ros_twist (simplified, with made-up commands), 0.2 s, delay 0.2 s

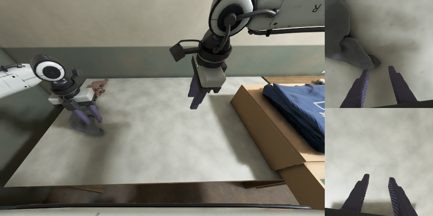R 437 -113 1050, 17 0 -99, 98 2 17, 44. L 438 319 921, 1 -1 -100, 14 -99 1, 45. Base. Head 0 49. Camera 148 0 1333, 66 0 -75, 0 -100 0

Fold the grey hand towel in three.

right_twist: {linear: {x: 0.000, y: 0.000, z: 0.000}, angular: {x: 0.00, y: 0.00, z: 0.00}}
right_gripper: {position: 0.044}
left_twist: {linear: {x: 0.002, y: 0.007, z: -0.022}, angular: {x: -0.02, y: 0.05, z: -0.14}}
left_gripper: {position: 0.045}
cmd_vel: {linear: {x: 0.000, y: 0.000}, angular: {z: 0.00}}
head: {pan: 0.00, tilt: 0.00}
